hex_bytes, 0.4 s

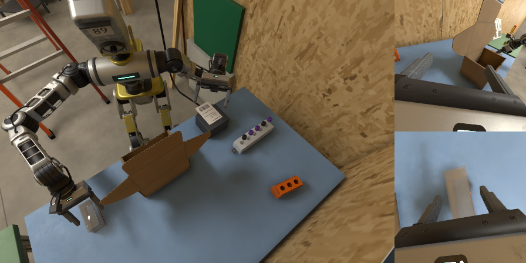R -401 756 90, 33 82 -47, -82 0 -58, 80. L 47 589 474, -23 15 -96, -97 2 23, 110. Base. Camera 1656, 0 86 50, 100 1 0

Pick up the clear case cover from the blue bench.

7D67F99148158147F145D800800800800800800000800800800
